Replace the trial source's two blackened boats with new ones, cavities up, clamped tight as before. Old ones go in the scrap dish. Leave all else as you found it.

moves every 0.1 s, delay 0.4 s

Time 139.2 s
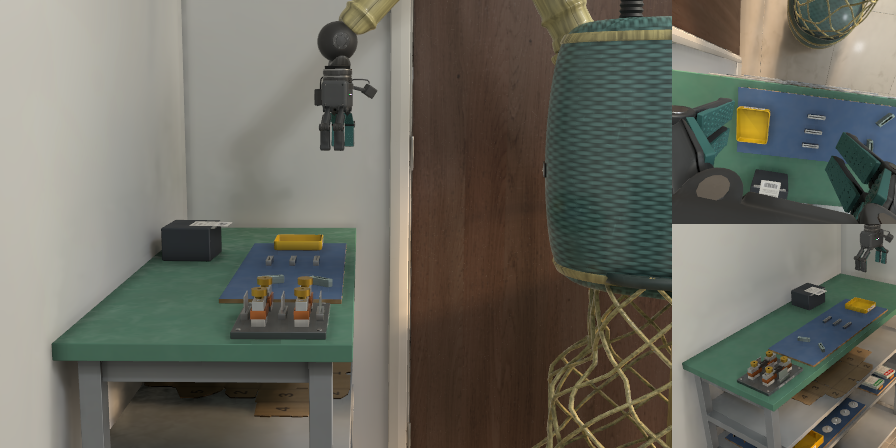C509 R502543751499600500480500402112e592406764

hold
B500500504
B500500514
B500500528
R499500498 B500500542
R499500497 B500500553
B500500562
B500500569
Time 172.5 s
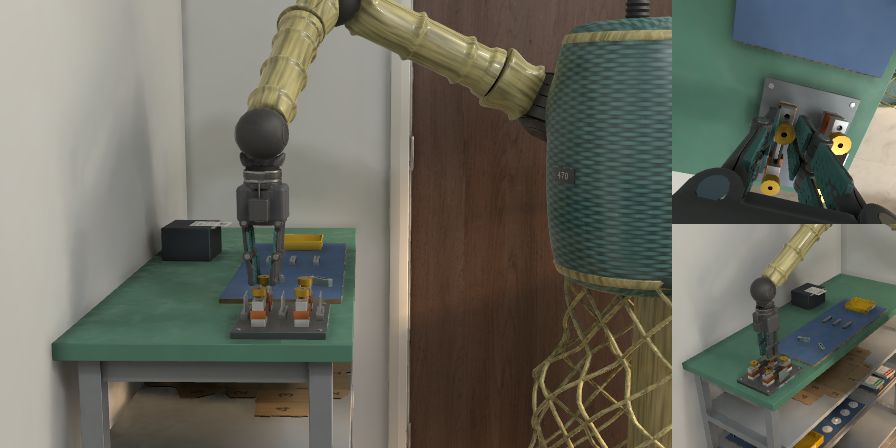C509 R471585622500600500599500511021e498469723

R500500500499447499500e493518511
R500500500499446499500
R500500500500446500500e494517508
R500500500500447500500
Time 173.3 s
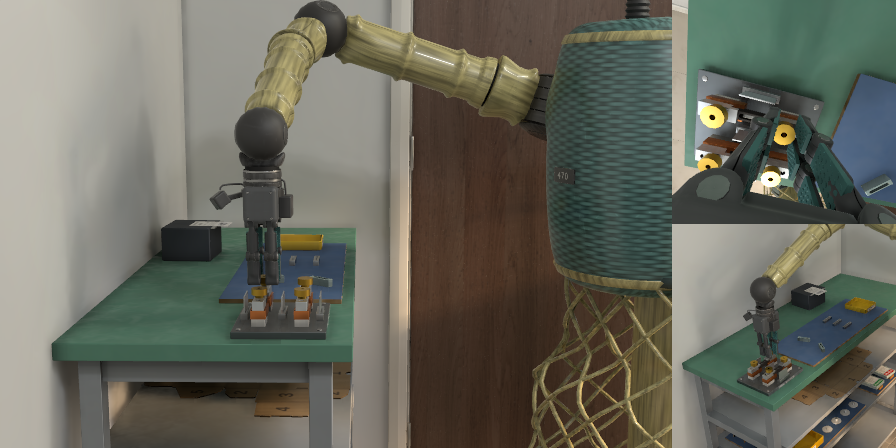C509 R470585622500600501488499599021e493483732

R500500500499460499500
R500500500500482499500
hold
hold
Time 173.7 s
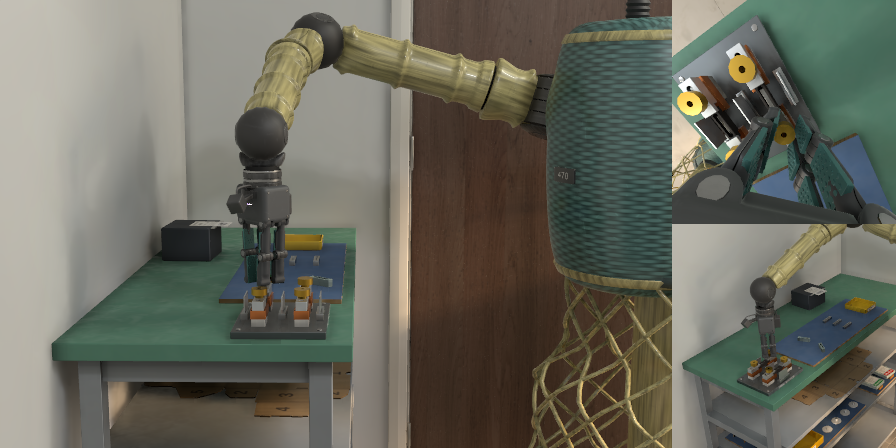C509 R471585622500600500421499561021e491488734

R500500500500500500500
hold
hold
hold
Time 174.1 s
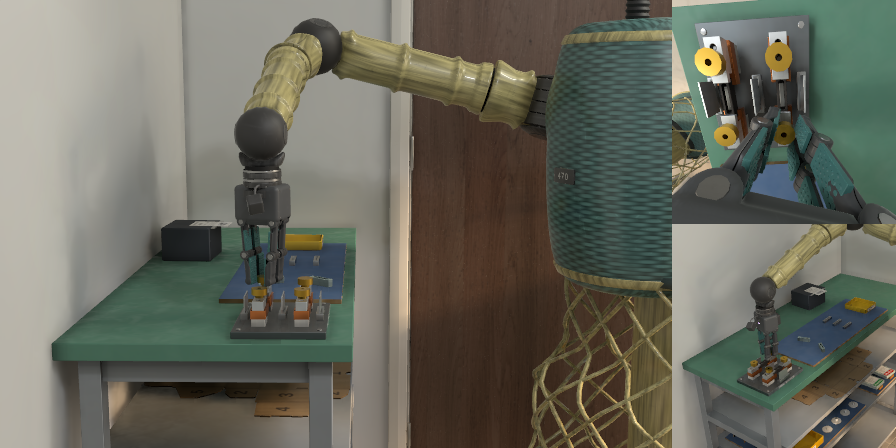C509 R470585622500600500407500538021e491489734

R500500500500501500512
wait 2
R502500499
R502500499500502500500
R501500500500518500500
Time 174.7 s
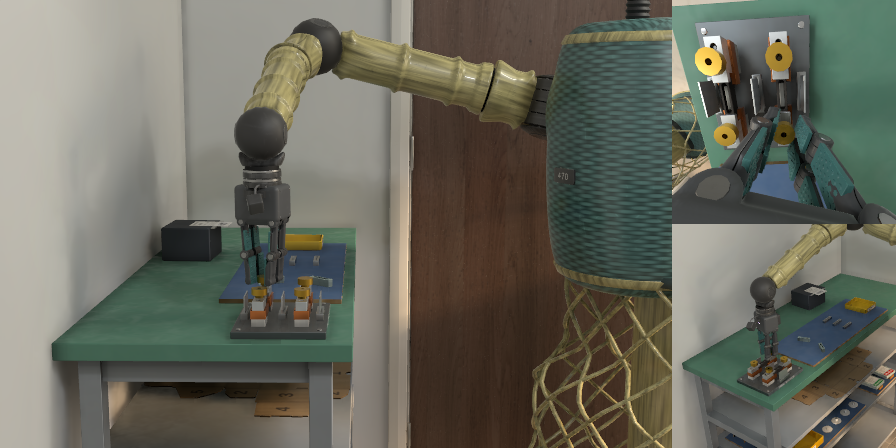C509 R470585622500600500408500538034e491489735

R501500500501537500500e502492496
R501499499501548501500
R500500499500552501500e503490495
R500499500500553500500
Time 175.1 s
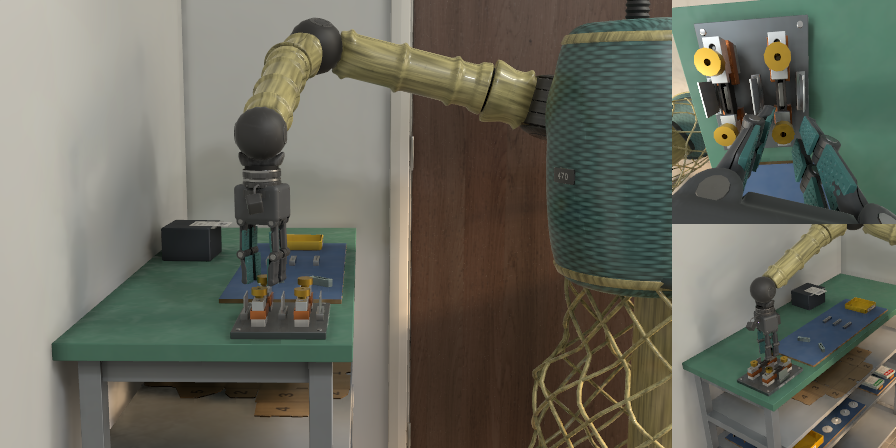C509 R470585622500600500409500542033e491488734

R501500501500553500500e504487494
R500499500500553501500
R501500499500553500500e505486492
R500499499500553500500
